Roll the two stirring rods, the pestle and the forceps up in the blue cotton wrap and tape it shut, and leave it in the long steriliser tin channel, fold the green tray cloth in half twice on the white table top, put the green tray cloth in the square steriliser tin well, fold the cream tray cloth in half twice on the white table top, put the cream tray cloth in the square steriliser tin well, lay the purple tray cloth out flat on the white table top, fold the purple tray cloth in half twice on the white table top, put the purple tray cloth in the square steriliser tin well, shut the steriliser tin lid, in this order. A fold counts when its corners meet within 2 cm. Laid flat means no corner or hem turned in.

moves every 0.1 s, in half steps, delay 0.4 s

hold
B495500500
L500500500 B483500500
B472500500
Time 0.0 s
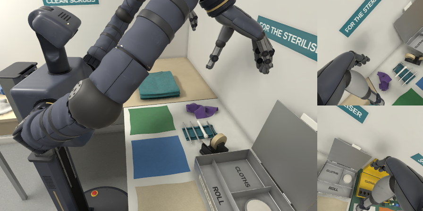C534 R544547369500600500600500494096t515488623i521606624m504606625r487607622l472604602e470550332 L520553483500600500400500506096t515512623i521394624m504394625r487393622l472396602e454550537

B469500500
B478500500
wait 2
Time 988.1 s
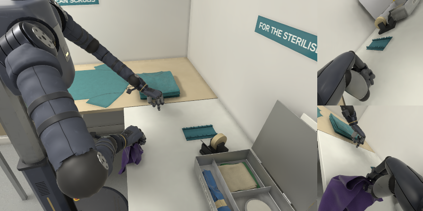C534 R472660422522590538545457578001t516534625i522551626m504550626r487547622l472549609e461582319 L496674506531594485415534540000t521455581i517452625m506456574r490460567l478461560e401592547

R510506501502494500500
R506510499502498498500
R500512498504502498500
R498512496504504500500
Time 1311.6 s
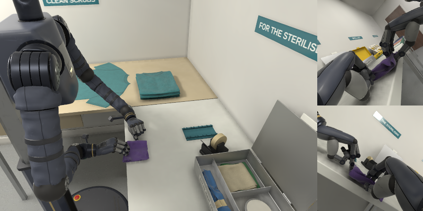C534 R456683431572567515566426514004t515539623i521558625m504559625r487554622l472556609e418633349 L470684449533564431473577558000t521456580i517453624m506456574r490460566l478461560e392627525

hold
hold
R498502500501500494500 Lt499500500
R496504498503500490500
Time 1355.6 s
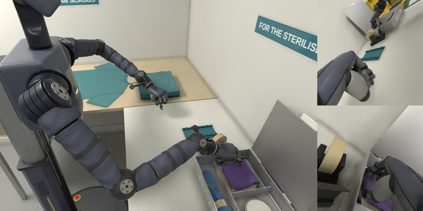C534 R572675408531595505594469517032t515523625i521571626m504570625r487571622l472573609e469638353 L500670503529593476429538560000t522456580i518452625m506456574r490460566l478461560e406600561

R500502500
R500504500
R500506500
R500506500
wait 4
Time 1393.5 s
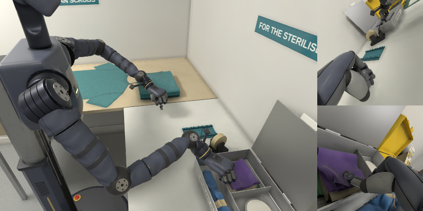C534 R565675383531592478576462447000t577530607i517548625m506543574r490540566l478539560e464645360 L500670503529593476429538560000t522456580i518452625m506456574r490460566l478461560e406600561

Rt500505499
Rt500502500
Rt501501500
Rt501500500
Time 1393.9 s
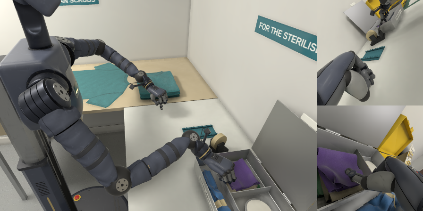C534 R565675383531592478576462447000t576540608i517548625m506543574r490540566l478539560e464645360 L500670503529593476429538560000t522456580i518452625m506456574r490460566l478461560e406600561

Rt502500499
Rt503500498
Rt503500497
Rt503501497
Rt503501497
Rt503502497
Rt504502496
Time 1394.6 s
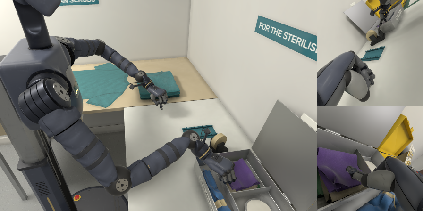C534 R565675383531592478576462447000t578543606i517548625m506543574r490540566l478539560e464645360 L500670503529593476429538560000t522456580i518452625m506456574r490460566l478461560e406600561

Rt504502496
Rt504502496
Rt503502496
Rt503503496
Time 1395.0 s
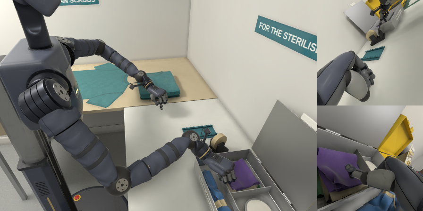C534 R565675383531592478576462447000t582544602i517548625m506543574r490540566l478539560e464645360 L500670503529593476429538560000t522456580i518452625m506456574r490460566l478461560e406600561

Rt503503496
Rt503502496
Rt503502496
Rt503501496
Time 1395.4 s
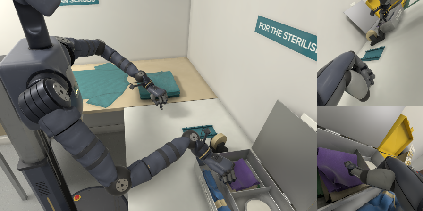C534 R565675383531592478576462447000t587547597i517548625m506543574r490540566l478539560e464645360 L500670503529593476429538560000t522456580i518452625m506456574r490460566l478461560e406600561

Rt503501496
Rt503502496
Rt503502496
Rt503502496
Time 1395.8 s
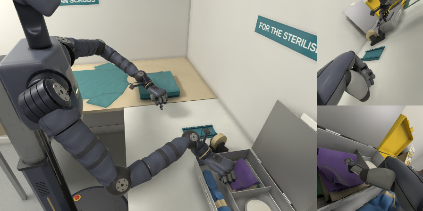C534 R565675383531592478576462447000t591550592i517548625m506543574r490540566l478539560e464645360 L500670503529593476429538560000t522456580i518452625m506456574r490460566l478461560e406600561

Rt503502495
Rt503502495
Rt503502495
Rt502502495
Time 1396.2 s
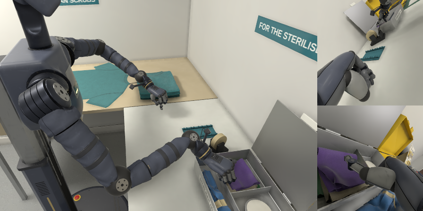C534 R565675383531592478576462447000t595552587i517548625m506543574r490540566l478539560e464645360 L500670503529593476429538560000t522456580i518452625m506456574r490460566l478461560e406600561

hold
hold
hold
hold
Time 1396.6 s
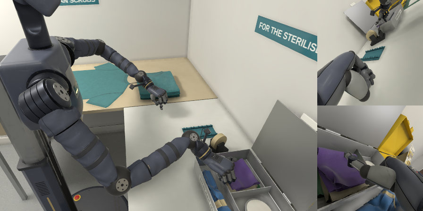C534 R565675383531592478576462447000t598554581i517548625m506543574r490540566l478539560e464645360 L500670503529593476429538560000t522456580i518452625m506456574r490460566l478461560e406600561

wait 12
R500508500e502498496
R500516498
R500518498500500498500
R500520498498500498500
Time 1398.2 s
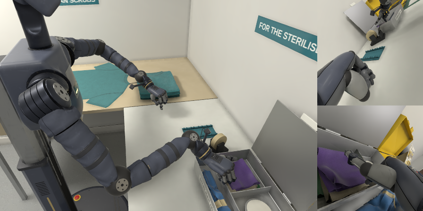C534 R565675383531592478576462447000t599556578i517548624m506543574r490540566l478539560e464645360 L500670503529593476429538560000t522456580i518452625m506456574r490460566l478461560e406600561

R500518500
R500516500
hold
hold
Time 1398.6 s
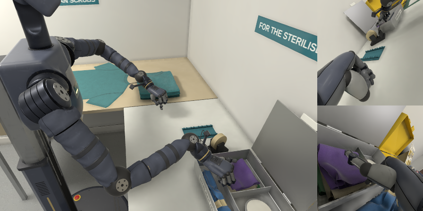C534 R565679383532592478575461447000t599556578i517548624m506543574r490540566l478539560e464645360 L500670503529593476429538560000t522456580i518452625m506456574r490460566l478461560e406600561

hold
R498500502
R499500506
R499500506
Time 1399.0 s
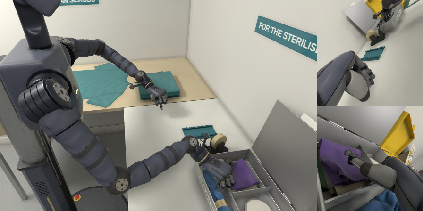C534 R565681382532592477575461447000t599556578i517548624m506543574r490540566l478539560e463645361 L500670503529593476429538560000t522456580i518452625m506456574r490460566l478461560e406600561

R499500506
R497500506
R498500504
R498500502
hold
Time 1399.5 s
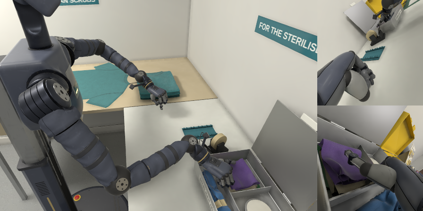C534 R565681383532592477575461447000t599556578i517548625m506543574r490540566l478539560e463645361 L500670503529593476429538560000t522456580i518452625m506456574r490460566l478461560e406600561

R500500500
hold
hold
R498500502
R499500506
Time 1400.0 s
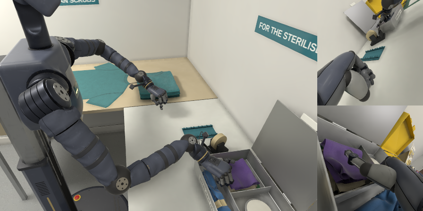C534 R565681384532592477575461447000t599556578i517548625m506543574r490540566l478539560e463645362 L500670503529593476429538560000t522456580i518452625m506456574r490460566l478461560e406600561

R499500508
R499498508
hold
hold
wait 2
